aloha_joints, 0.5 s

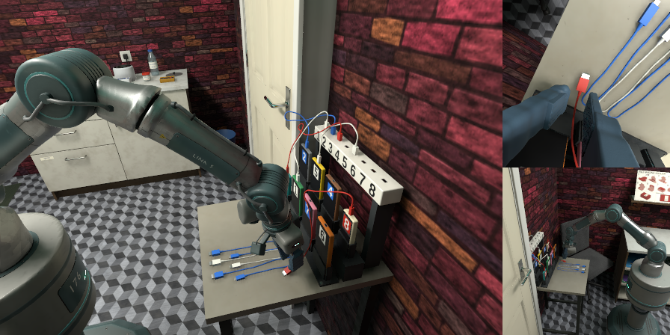R joints 15 52 78 17 41 -44, 722 -136 799, 22 15 -97, -30 95 8, 23. Torso joints 104. Base. Camera 559 -602 1360, 15 84 -52, 97 -22 -6
[0.264, 0.903, 1.361, 0.305, 0.723, -0.770, 0.26, 0.104, 0.000, 0.000, 0.000]

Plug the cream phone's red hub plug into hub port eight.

[0.264, 0.958, 1.318, 0.334, 0.735, -0.796, 0.26, 0.104, 0.000, 0.000, 0.000]
